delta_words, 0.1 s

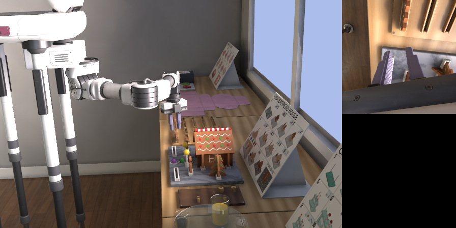R -4 632 1824, 4 100 -3, 92 -3 39, 24. Base. Camera 1529, -1 30 95, 100 4 0

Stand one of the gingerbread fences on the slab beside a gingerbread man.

R right 3 up 2 away 31 tipaway 1 cw 10 tipleft 1 B500500500
